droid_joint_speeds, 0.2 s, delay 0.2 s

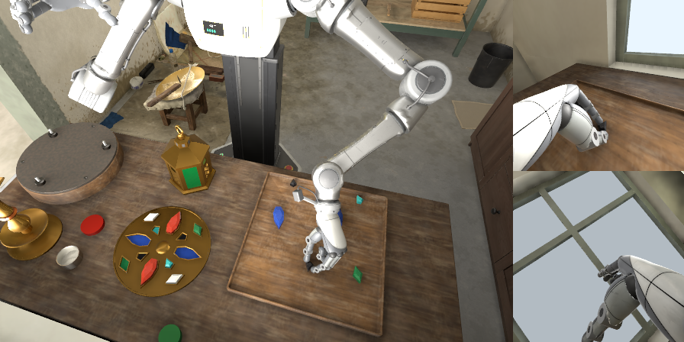R joints 55 21 -28 138 -10 -98 113, 594 -76 590, 73 67 -13, 67 -69 28, 104, tips 9 -10 133, 25 112 135, 7 113 135, -11 113 131. L joints 33 67 -71 104 7 -52 139, 645 386 23, 35 -31 -88, -67 -75 0, 6, tips 16 -34 134, 17 -66 136, 7 -47 80, -11 -43 71. Torso joints 717. Base. Camera 995 356 806, -60 -19 -77, -28 96 -2

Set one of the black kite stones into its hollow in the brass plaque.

[0.00, 0.00, 0.00, 0.00, 0.00, 0.00, 0.00, 0.00, 0.000, 0.000, 0.000, 0.000, 0.000, 0.000, 0.000, 0.000, 0.000, 0.000, 0.000, 0.000, 0.00, 0.00, 0.00, 0.00, 0.00, 0.00, 0.00, 1.00, -0.002, -0.024, -0.013, 0.002, 0.033, -0.009, 0.001, -0.002, -0.007, 0.000, -0.001, -0.006, 0.000, 0.000, 0.000, 0.00]
